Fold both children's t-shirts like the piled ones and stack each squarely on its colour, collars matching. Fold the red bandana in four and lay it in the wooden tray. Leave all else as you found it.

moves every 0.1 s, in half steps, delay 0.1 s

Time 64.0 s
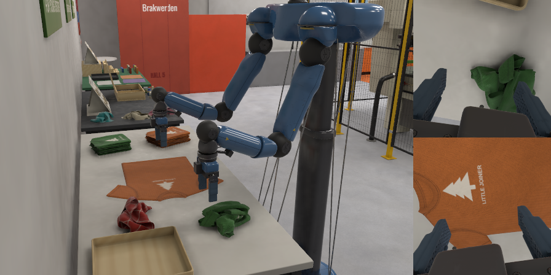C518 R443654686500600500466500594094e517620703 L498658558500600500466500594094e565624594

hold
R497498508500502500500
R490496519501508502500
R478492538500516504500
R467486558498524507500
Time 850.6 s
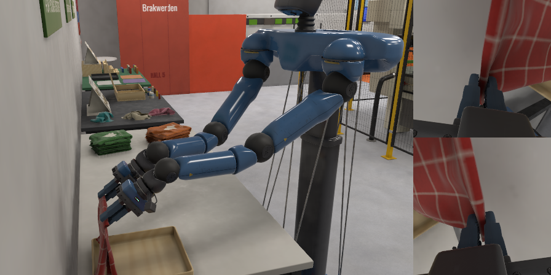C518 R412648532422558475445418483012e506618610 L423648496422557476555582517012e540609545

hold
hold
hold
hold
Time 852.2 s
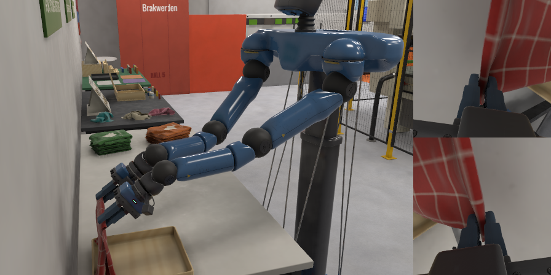C518 R409650532421556476446417483011e505616609 L420650495421557476554583517012e538604545

R513516506 L513516506
R523514508500500500500 L522514507
R526510507 L526510507
R526510507501500497500 L527510509502500499500
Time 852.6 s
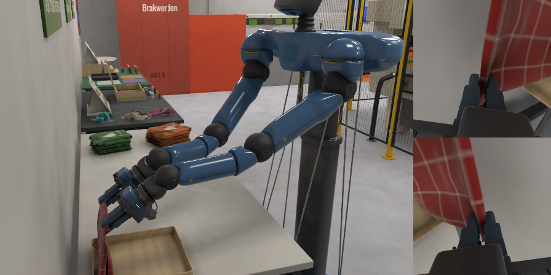C518 R412653533421556476447417484011e507620611 L423653497421557476554582517012e540609546

R524512508 L524512508501500497500
R523516508501500497500 L522516507500500496500
R520518507502500495500 L520518507
R519520505502500495500 L520518507501500497500
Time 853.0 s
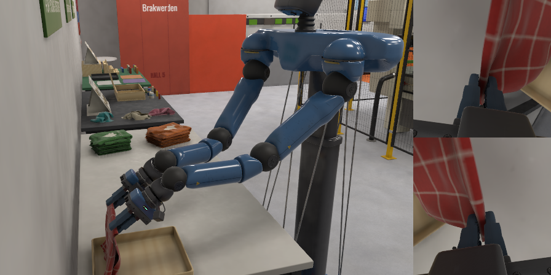C518 R418657534422558476445418483012e510625613 L428657498423558476556581517012e545618548

R519520505500500496500 L520520507502500495500
R520522507500500496500 L519520505502500495500
R519520505502500495500 L519522505500500496500
R519520505502500495500 L519520505500500496500
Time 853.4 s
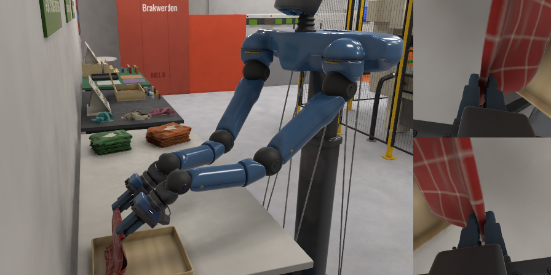C518 R422661536424561477442421482012e512627615 L433661500425561477559579518012e548622549

R520520507502500495500 L520520507502500495500
R520520507502500495500 L520520507502500495500
R519518505502500493500 L522520507502500493500
R520520507502500493500 L522522507502500493500
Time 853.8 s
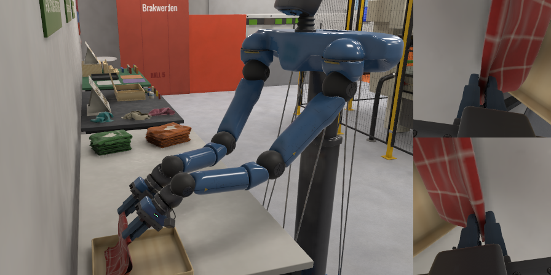C518 R426666537427564478439423481012e514630616 L437666501427565477562576519012e551626550

R520522507502500495500 L519520505502500495500
R519520505502500495500 L519520505502500495500
R519516504500500496500 L517516506502500495500
R515512505500500496500 L513512506
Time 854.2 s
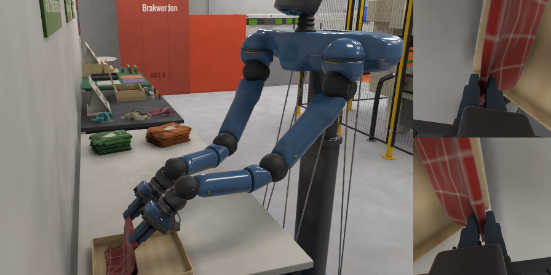C518 R430670538430568479435426480012e516632617 L441670502430568478565573520012e554629551

R510510505 L510508503501500497500
L504504500
hold
hold
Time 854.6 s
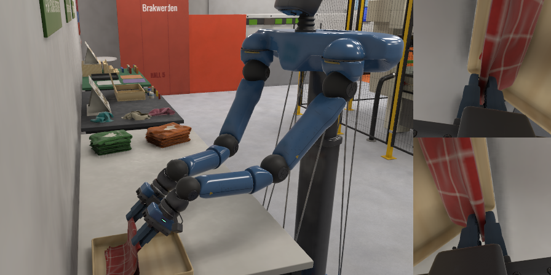C518 R432672539431569479434428480012e517633618 L443672503431569479566572521012e555630551

hold
hold
hold
L501498502
hold
hold
R501498502
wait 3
R504502500501500497500 L503502503499500498500
R507506502 L508506503
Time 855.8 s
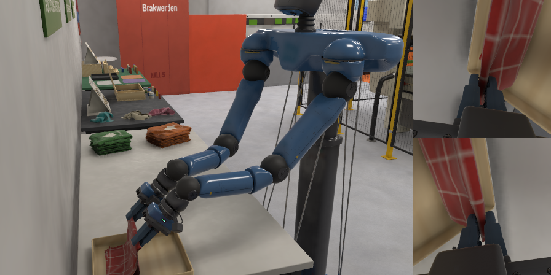C518 R432672539431569479434428480012e517633618 L443672503431569479566572521012e555630552

R514512503502500495500 L515512505502500495500
R519518505501500491500 L519518505503500492500
R522520507503500490500 L522520507503500490500
R523522508503500490500 L524522506501500491500
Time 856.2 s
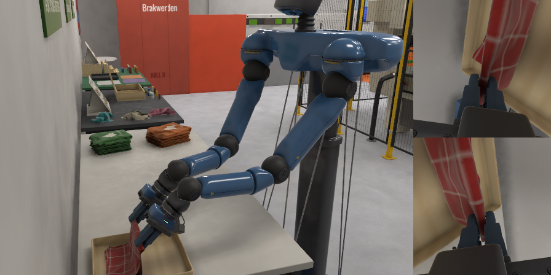C518 R435675540434572480431431479012e517634618 L446675504434572480569569522012e556632552

R524524506503500490500 L524524506501500491500
R524524506503500490500 L522524507503500490500
R524524506503500490500 L522522507503500490500
R522524507504500488500 L524524508504500488500
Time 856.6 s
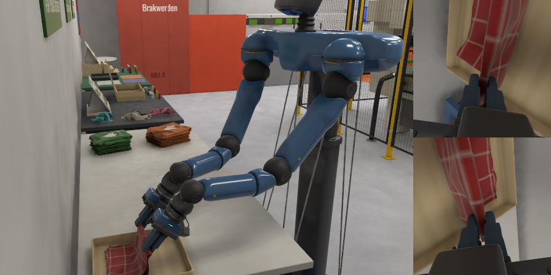C518 R440680541439577481426436477012e519635619 L450680505439577481573564523012e558633553

R523524508504500488500 L524526508504500488500
R523524508504500488500 L522526507504500488500
R524526508504500488500 L522526507504500488500
R522526507505500485500 L522524507503500486500
